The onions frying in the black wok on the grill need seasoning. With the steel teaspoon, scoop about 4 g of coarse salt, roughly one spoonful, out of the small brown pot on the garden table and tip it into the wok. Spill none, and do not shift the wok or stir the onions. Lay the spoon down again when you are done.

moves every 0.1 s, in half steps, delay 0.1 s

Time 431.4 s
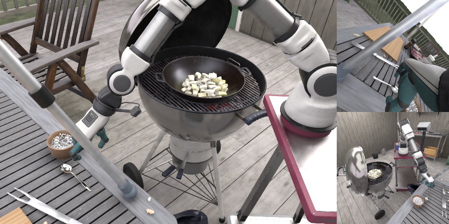C537 R454668421492599511428502430038t515510613i515583614m507544574r490540566e538551467

R507486504
hold
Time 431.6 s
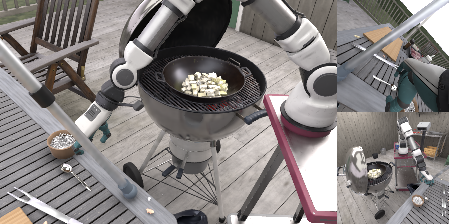C537 R456665422492599511428502430038t515510613i515583614m507544574r490540566e541548469

R501496498
R501496498
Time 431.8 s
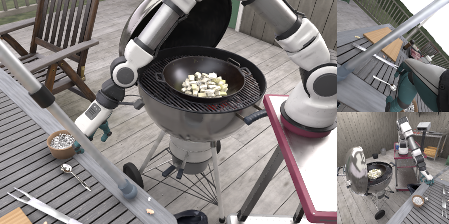C537 R456665422492599511428502430038t515510613i515583614m507544574r490540566e541548469

hold
hold
